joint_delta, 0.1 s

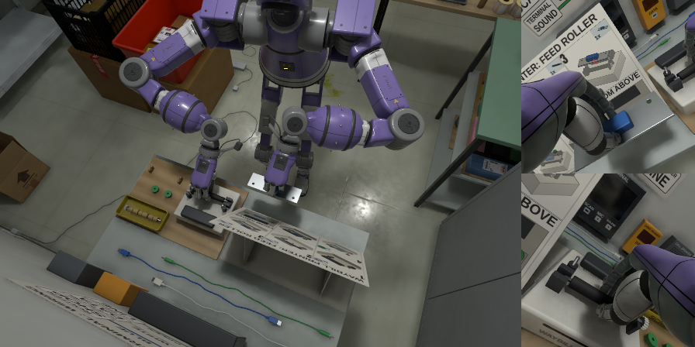R joints 98 53 -98 124 17 -78 95, 514 -173 86, 22 -4 -97, 96 -17 22, 13, tips 15 32 124, 23 60 125, 6 60 125, -10 43 56. L joints 97 38 -78 126 39 -87 73, 478 44 166, 7 -1 -100, -98 18 -7, 18, tips 15 -29 124, 24 -62 125, 7 -62 125, -10 -43 55. Torso joints 431. Base. Camera 887 151 1086, -43 -15 -89, -22 97 -6

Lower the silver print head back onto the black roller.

R493498498495493504503487t501513496i499494498m499493497r500500500 L500500500500500500500485t502475491i498512495m499513494r500500500
